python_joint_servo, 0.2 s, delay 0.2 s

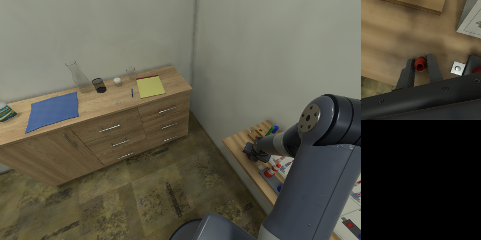R joints -15 48 100 -18 13 -151, 526 106 18, 33 1 -94, 4 -100 0, 25. Torso joints 549. Base. Camera 5 199 732, 54 38 -75, 58 -81 0
arm.servo_j([-0.257, 0.842, 1.742, -0.314, 0.235, -2.633])
arm.gripper.move(0.025)
torso.move(0.549)
base.move(0.000, 0.000, 0.000)

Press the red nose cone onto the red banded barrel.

arm.servo_j([-0.253, 0.806, 1.747, -0.276, 0.264, -2.674])
arm.gripper.move(0.001)
